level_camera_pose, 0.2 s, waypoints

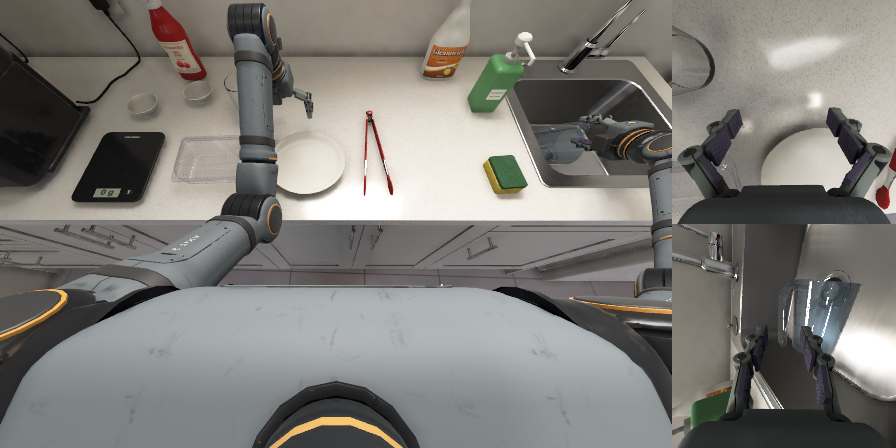R 686 472 479, 16 55 82, 17 80 -57, 44. L -130 446 508, 6 97 23, 100 -6 -2, 106. Camera 489, 0 92 39, 100 0 0
R671618370516555582517580443044 L468611377506597523600494498106

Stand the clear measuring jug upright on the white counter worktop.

R676624381522557579516578440044 L467612377
